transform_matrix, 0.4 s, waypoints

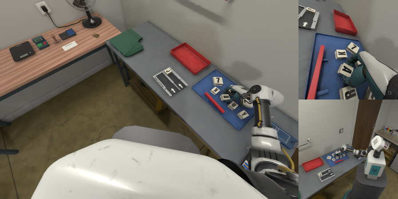R 492 -428 27, -4 17 -98, 98 22 0, 34, tips 15 24 124, 23 73 125, 6 72 125, -10 40 63, -21 40 57. Base. Head 10 62. Camera 68 6 683, 44 9 -90, 17 -98 -1
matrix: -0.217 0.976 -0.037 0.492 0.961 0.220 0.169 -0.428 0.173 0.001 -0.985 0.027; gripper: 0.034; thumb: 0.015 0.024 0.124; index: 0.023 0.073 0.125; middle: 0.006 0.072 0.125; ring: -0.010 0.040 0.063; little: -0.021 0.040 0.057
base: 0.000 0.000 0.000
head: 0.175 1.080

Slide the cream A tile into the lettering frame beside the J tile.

matrix: -0.303 0.952 -0.052 0.504 0.937 0.307 0.165 -0.377 0.173 0.001 -0.985 0.079; gripper: 0.019; thumb: 0.016 0.043 0.118; index: 0.022 0.062 0.123; middle: 0.006 0.062 0.122; ring: -0.010 0.040 0.059; little: -0.021 0.040 0.054
